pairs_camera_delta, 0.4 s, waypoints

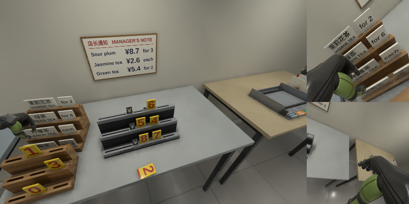R 391 -47 278, 0 80 60, 15 -60 79, 96, tips 15 -12 123, 21 106 124, 4 106 125, -13 107 122, -28 104 102. L -533 132 547, -1 76 65, 17 64 -75, 15, tips 15 -26 124, 15 -68 126, 6 -43 74, -10 -40 66, -21 -39 59. Base. Head 9 37. Camera 605, 0 -80 -61

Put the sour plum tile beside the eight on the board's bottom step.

R: position x=+0 y=+0 z=+0 thumb thumb_x=+0 thumb_y=+0 thumb_z=+0 | L: position x=-4 y=+7 z=+3 rotation rx=+0.0 ry=-0.1 rz=+0.1 grip=-1 thumb thumb_x=+0 thumb_y=+0 thumb_z=+0 index index_x=+0 index_y=+0 index_z=+0 middle middle_x=+0 middle_y=+0 middle_z=-1 ring ring_x=+0 ring_y=+0 ring_z=-1 little little_x=+1 little_y=+1 little_z=-1 | base forward=+0 left=+0 turn_left=+0.0
